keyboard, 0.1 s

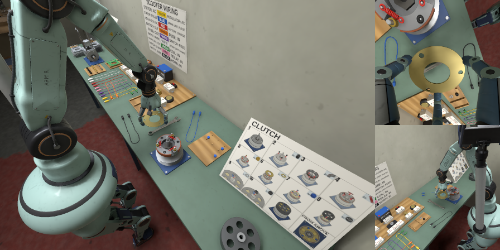R -172 596 609, -1 100 1, -91 -1 41, 107, tips 0 -63 146, 53 31 147, -52 30 146. Base. Camera 736, -1 73 68, 100 2 0

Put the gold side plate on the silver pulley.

> d11 r7 s19 x15
